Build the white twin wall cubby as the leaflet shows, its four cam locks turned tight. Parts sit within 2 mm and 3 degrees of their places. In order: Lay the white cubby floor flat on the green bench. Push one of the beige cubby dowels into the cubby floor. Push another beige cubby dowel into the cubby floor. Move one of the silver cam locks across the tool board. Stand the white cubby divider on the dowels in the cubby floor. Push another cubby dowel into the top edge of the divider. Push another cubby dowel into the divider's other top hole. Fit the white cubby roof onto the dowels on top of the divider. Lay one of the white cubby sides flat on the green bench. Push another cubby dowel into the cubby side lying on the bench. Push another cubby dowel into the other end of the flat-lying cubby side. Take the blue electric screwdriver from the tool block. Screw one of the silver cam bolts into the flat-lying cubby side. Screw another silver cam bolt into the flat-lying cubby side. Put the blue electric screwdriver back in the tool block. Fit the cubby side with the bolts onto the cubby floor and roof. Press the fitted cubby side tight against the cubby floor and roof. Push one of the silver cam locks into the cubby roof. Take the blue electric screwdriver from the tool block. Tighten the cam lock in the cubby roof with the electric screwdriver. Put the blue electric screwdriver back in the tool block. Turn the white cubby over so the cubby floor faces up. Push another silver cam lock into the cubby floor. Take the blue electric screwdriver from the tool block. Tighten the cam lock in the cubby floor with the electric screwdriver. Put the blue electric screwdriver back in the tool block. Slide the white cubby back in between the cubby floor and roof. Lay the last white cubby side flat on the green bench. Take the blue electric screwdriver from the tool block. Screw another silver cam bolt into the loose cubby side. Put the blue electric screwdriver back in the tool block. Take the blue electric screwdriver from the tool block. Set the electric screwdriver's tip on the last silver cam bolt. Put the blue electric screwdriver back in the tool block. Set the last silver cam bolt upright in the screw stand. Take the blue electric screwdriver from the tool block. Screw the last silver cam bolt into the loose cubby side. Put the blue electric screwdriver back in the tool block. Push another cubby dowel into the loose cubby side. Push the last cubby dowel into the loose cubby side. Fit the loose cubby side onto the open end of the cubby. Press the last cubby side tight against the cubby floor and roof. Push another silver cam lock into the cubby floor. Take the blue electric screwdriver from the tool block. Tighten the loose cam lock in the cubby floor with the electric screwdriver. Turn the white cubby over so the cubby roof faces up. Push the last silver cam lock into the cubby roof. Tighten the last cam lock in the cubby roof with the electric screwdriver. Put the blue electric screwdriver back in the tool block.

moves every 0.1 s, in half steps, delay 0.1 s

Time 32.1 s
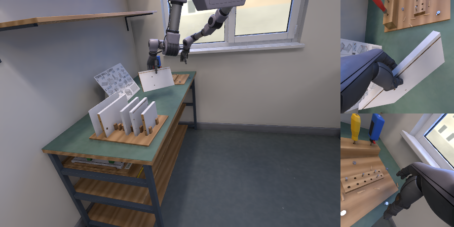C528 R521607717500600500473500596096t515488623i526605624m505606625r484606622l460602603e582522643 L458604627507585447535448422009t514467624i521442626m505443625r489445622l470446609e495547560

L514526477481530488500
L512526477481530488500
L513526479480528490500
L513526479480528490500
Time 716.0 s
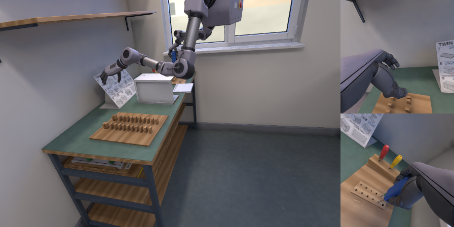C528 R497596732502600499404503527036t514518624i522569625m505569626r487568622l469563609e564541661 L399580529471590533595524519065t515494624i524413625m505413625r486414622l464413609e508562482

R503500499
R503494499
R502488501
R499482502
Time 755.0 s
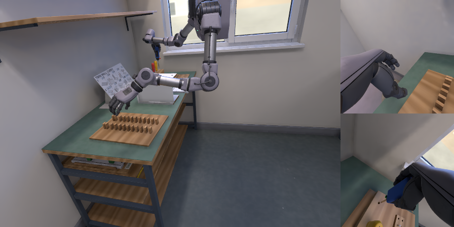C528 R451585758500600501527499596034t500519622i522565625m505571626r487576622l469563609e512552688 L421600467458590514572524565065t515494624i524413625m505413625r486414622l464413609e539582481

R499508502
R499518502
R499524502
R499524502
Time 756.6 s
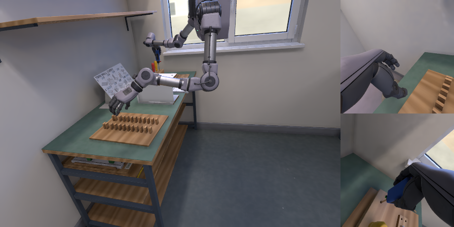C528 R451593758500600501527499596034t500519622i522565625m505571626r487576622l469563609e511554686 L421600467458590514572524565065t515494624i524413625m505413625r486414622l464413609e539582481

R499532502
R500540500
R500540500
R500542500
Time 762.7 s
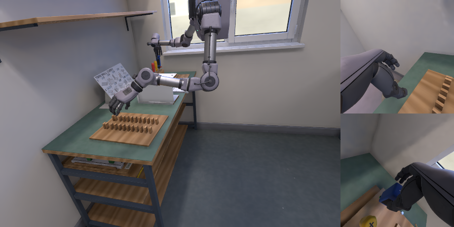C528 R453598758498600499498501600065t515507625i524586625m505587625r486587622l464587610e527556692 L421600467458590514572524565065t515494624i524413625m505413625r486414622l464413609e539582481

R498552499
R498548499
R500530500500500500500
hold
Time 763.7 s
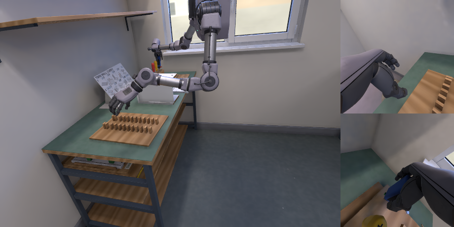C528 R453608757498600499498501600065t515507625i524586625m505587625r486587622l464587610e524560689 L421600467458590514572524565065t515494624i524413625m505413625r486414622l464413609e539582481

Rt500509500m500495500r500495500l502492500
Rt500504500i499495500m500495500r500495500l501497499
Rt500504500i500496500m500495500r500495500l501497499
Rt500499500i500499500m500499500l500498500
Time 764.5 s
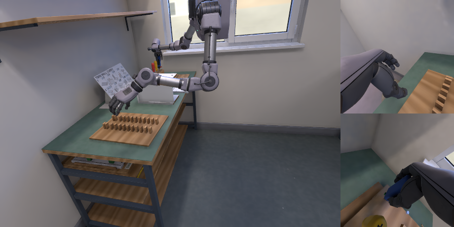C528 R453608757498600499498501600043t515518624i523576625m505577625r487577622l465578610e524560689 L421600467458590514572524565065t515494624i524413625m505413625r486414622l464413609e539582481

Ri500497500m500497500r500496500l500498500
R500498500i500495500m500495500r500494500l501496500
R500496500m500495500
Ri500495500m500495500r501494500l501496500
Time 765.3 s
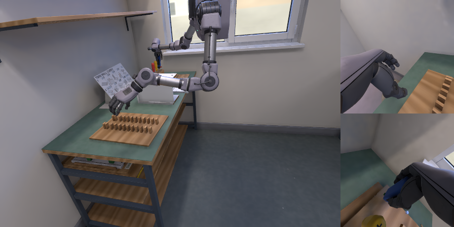C528 R453607757498600499498501600041t516515625i523573625m505569626r487568623l467570610e525559689 L421600467458590514572524565065t515494624i524413625m505413625r486414622l464413609e539582481

R499494502t502533491i499483496m500493497r500495498
Rt503542485i498479493m500489495
Rr500494498
Rt503540486i498477493m500487496l500498500
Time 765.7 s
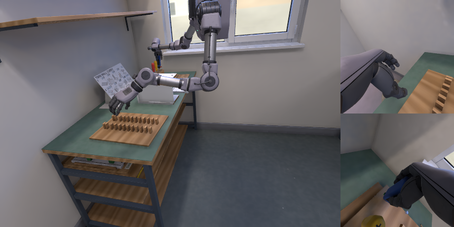C528 R453606757498600499498501600036t515519624i523571625m505570625r487568622l468566610e525559689 L421600467458590514572524565065t515494624i524413625m505413625r486414622l464413609e539582481

hold
hold
Rt504540485m500487495
R500486500
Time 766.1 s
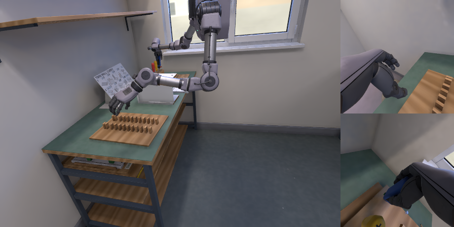C528 R453606757498600499498501600036t515519624i523570625m505570626r487568622l468564610e525559689 L421600467458590514572524565065t515494624i524413625m505413625r486414622l464413609e539582481

R500466500
R499450502
R499442502
R500444500
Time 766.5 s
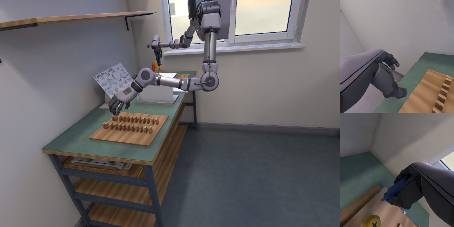C528 R453598757498600499498501600036t515519624i523570625m505570625r487568622l468564610e526556692 L421600467458590514572524565065t515494624i524413625m505413625r486414622l464413609e539582481

R500446500
R499450502
R499452502
R499462502
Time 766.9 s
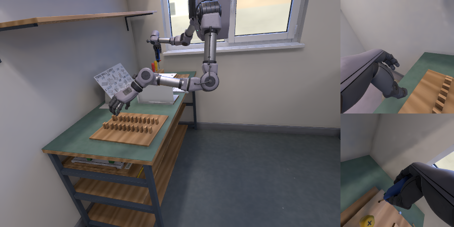C528 R453587757498600499498501600036t515519624i523570625m505570625r487568622l468564610e527552696 L421600467458590514572524565065t515494624i524413625m505413625r486414622l464413609e539582481

R499476502
R500488500
hold
hold
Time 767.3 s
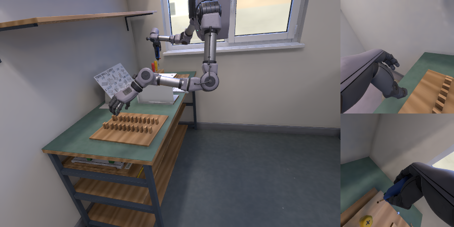C528 R453584757498600499498501600036t515519624i523570625m505570625r487568622l468564610e527551697 L421600467458590514572524565065t515494624i524413625m505413625r486414622l464413609e539582481

hold
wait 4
R500494500 L499496502
R500482500e500482500 L499484502e500484500
R499464502e498466499 L500468500e500466500
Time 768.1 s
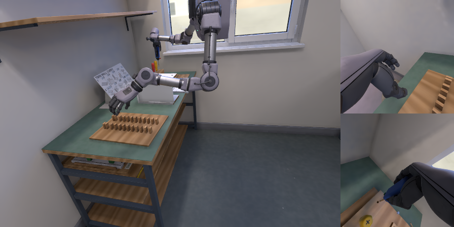C528 R453583757498600499498501600036t515519624i523570625m505570625r487568622l468564610e528550697 L421598467458590514572524565065t515494624i524413625m505413625r486414622l464413609e539581481

R497450501e497454501 L498454499e501456498
R500444500e498452504 L500446500e498454495
R500448500e499454502 L500450500e499458497
R499454502e499456502 L500458500e500458500
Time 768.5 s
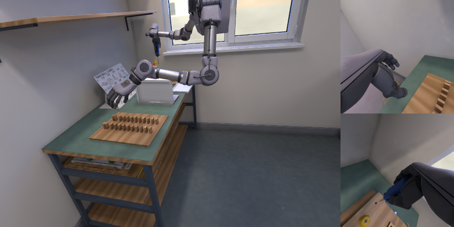C528 R453572757498600499498501600036t515519624i523570625m505570625r487568622l468564610e528540697 L421587467458590514572524565065t515494624i524413625m505413625r486414622l464413609e539571481

R499458502e498458499 L499460502e499458502
R500460500e500458500 L499462502e501458503
R500470500e499462497 L500472500e502460505
R500486500 L500490500
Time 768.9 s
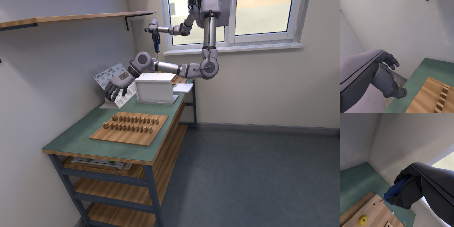C528 R453564757498600499498501600035t515520624i522569625m505570626r487568622l468564610e527531697 L421580467458590514572524565065t515494624i524413625m505413625r486414622l464413609e539563481

hold
hold
hold
hold
B499500500
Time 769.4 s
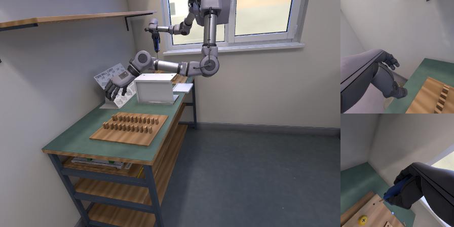C528 R453564757498600499498501600035t515520624i522569625m505570626r487568622l468564610e527531697 L421580467458590514572524565065t515494624i524413625m505413625r486414622l464413609e539562481

B492502500
B479505500
B465509500
B454512500
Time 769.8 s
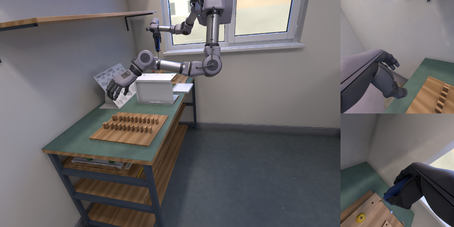C528 R461564755498600499498501600035t515520624i522569625m505570626r487568622l468564610e535531694 L429579465458590514572524565065t515494624i524413625m505413625r486414622l464413609e547562479

B446514500
B441515501
B441515501
B443514500
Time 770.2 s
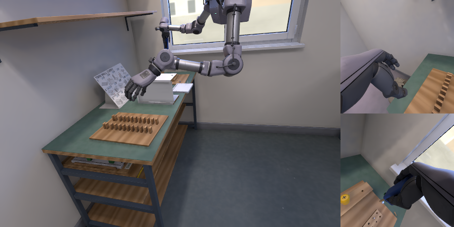C528 R485564748498600499498501600035t515520624i522569625m505570626r487568622l468564610e559531688 L453580458458590514572524565065t515494624i524413625m505413625r486414622l464413609e571562473

B450513500
B459510500
B470507501
B483504500
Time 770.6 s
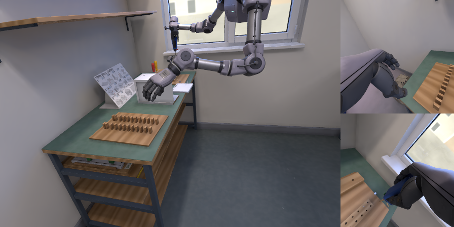C528 R503564743498600499498501600035t515520624i522569625m505570626r487568622l468564610e578531683 L472580453458590514572524565065t515494624i524413625m505413625r486414622l464413609e590562468

hold
hold
hold
hold
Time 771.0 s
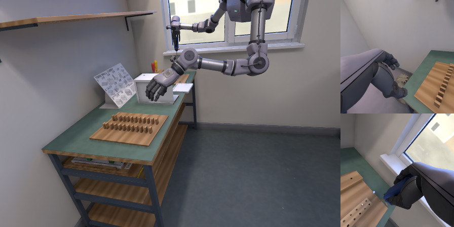C528 R504564743498600499498501600035t515520624i522569625m505570626r487568622l468564610e579531682 L473579453458590514572524565065t515494624i524413625m505413625r486414622l464413609e591562467

hold
hold
R494506498500484500500
R488516493500468500500
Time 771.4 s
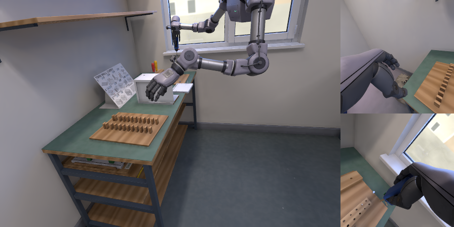C528 R504565743498600499494501600035t515520624i522569625m505570626r487568622l468564610e580531683 L473580452458590514572524565065t515494624i524413625m505413625r486414622l464413609e591562467

R486520492500462500500
R484520491500462500500
R486520492500464500500
R486520492500462500500
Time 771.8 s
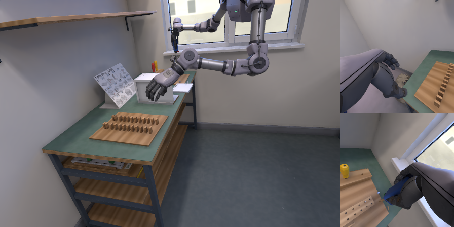C528 R501570741499600498467501594035t515520624i522569625m505570626r487568622l468564610e585531684 L473580452458590514572524565065t515494624i524413625m505413625r486414622l464413609e591562467

R486520492500462500500
R484520491500464500500
R484520491500464500500
R486520492500462500500m500486495r500495499
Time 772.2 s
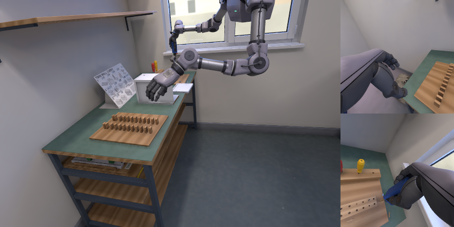C528 R498575739500600498442501581035t515520624i522569625m505570626r487568622l468564610e587530685 L473580452458590514572524565065t515494624i524413625m505413625r486414622l464413609e591562467

R486520492500462500500
R486520492500462500500
R484520491500464500500
R486520492500464500500
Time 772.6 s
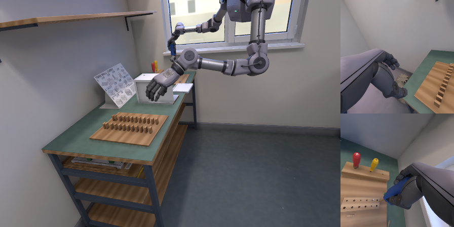C528 R495580737501600498422502562035t515520624i522569625m505570626r487568622l468564610e587531685 L473580452458590514572524565065t515494624i524413625m505413625r486414622l464413609e591562467

R484520491502462501500
R486520492502464501500
R486522492500466500500
R487524495500468500500
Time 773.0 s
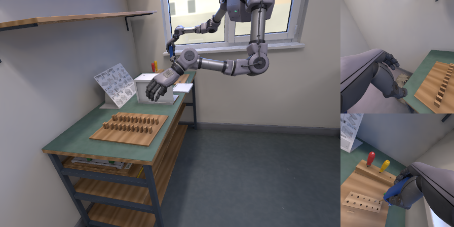C528 R492585735501600499408501539035t515520624i522569625m505570626r487568622l468564610e583532683 L473580452458590514572524565065t515494624i524413625m505413625r486414622l464413609e591562467

R491528496501476498500
R494528498501488498500
R497522497500494500500
R500512500
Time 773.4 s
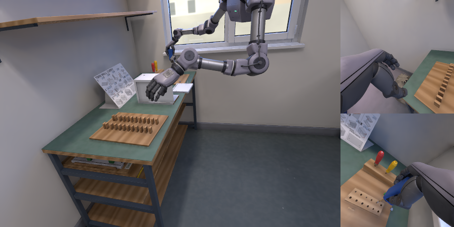C528 R490591734501600499404501527035t515520624i522569625m505570626r487568622l468564610e578533681 L473580452458590514572524565065t515494624i524413625m505413625r486414622l464413609e591562467

hold
hold
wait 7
R497498501
hold
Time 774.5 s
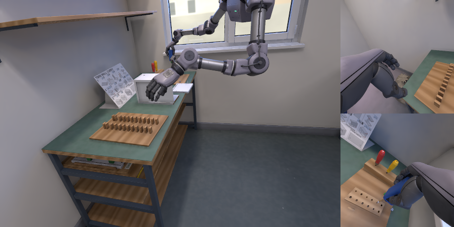C528 R491592734501600499404501527035t515520624i522569625m505570626r487568622l468564610e577533680 L473580452458590514572524565065t515494624i524413625m505413625r486414622l464413609e591562467

R497498501
hold
hold
R498502499504498500500
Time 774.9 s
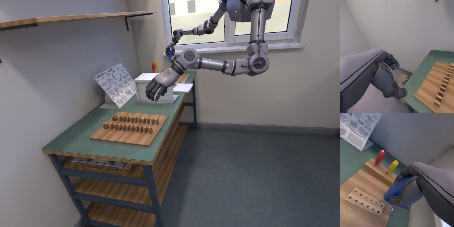C528 R490592734501600499404501527035t515520624i522569625m505570626r487568622l468564610e577533680 L473580452458590514572524565065t515494624i524413625m505413625r486414622l464413609e591562467

R499506497508498501500
R499506497
hold
hold
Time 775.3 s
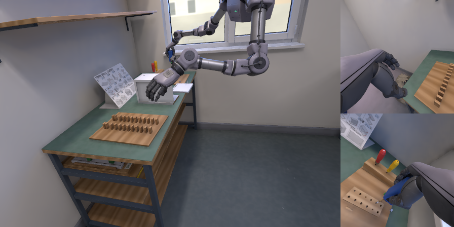C528 R490593734501600502404500526035t515520624i522569625m505570626r487568622l468564610e578534680 L473580452458590514572524565065t515494624i524413625m505413625r486414622l464413609e591562467

hold
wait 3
R500502500
R502508501
R502512501
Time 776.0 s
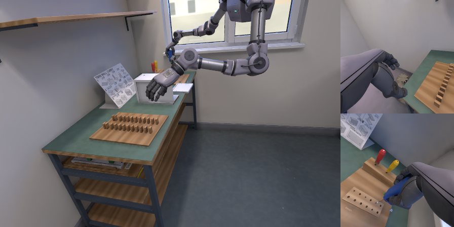C528 R490594734501600503403500526035t515520624i522569625m505570626r487568622l468564610e578535679 L473580452458590514572524565065t515494624i524413625m505413625r486414622l464413609e591562467

R500510500
R500506500
R500504500m500485494r500495499
hold
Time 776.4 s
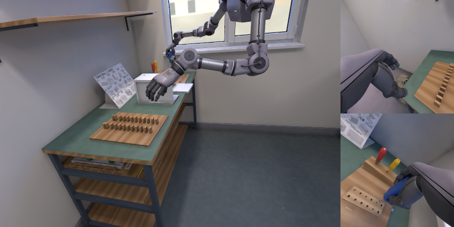C528 R490596734500600503404500526035t515520624i522569625m505570626r487568622l468564610e577535679 L473580452458590514572524565065t515494624i524413625m505413625r486414622l464413609e591562467

R498502499
hold
R500504500
hold
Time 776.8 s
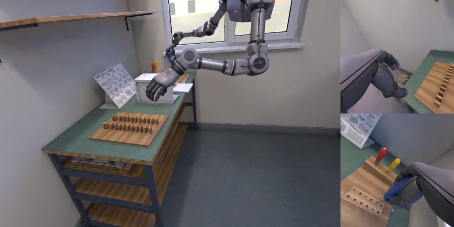C528 R490596734500600503403500526035t515520624i522569625m505570625r487567622l468564610e577535678 L473580453458590514572524565065t515494624i524413625m505413625r486414622l464413609e591562467

R503506499
hold
R503508499
R501510498
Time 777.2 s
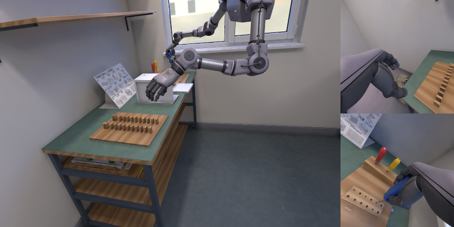C528 R490596734500600503403500526035t515520624i522569625m505570625r487567622l468564610e577535678 L473580453458590514572524565065t515494624i524413625m505413625r486414622l464413609e591562467

R501508498
hold
hold
hold
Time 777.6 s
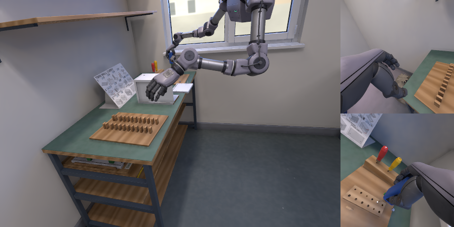C528 R490598734501600503403500526035t515520624i522569625m505570625r487567622l468564610e576536678 L473580452458590514572524565065t515494624i524413625m505413625r486414622l464413609e591562467

hold
R499492502
R499486502
R500484500
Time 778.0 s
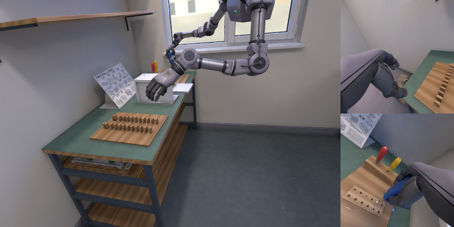C528 R490597734500600503404500526035t515520624i522569625m505570625r487567622l468564610e577535678 L473580452458590514572524565065t515494624i524413625m505413625r486414622l464413609e591562467

R500484500
R500482500
R500480500
R499476502
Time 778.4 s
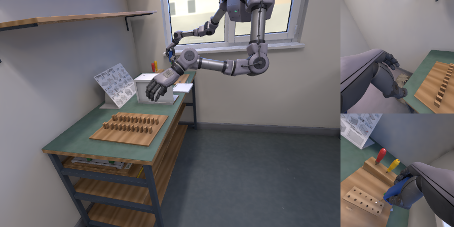C528 R490593734501600503404500526035t515520624i522569625m505570625r487567622l468564610e579535680 L473580452458590514572524565065t515494624i524413625m505413625r486414622l464413609e591562467

R499472502
R497478501
R500488500
R500494500
